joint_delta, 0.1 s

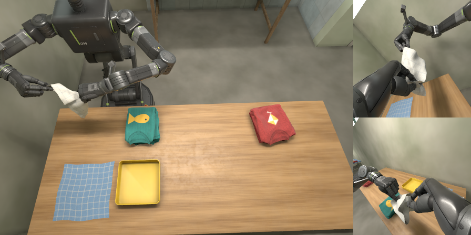R joints 87 51 -54 108 99 -59 53, 471 -82 386, -15 73 -67, 95 30 12, 0, tips 14 38 125, 17 51 126, 6 45 63, -10 43 56, -22 42 51. L joints 78 40 -54 95 118 -61 -33, 477 41 304, -1 -49 -87, -13 86 -49, 0, tips 13 -41 124, 19 -54 126, 7 -45 62, -10 -43 56, -22 -41 51. Torso joints 271. Base. Camera 969 443 1074, -42 2 -91, 7 100 -1

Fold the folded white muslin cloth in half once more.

R525487493507471488529500t504529487i505474487m500500501r500500500l500500500 L493511495522483529529500t504482492i501520491m500500500r500500500l501500500 B500500500
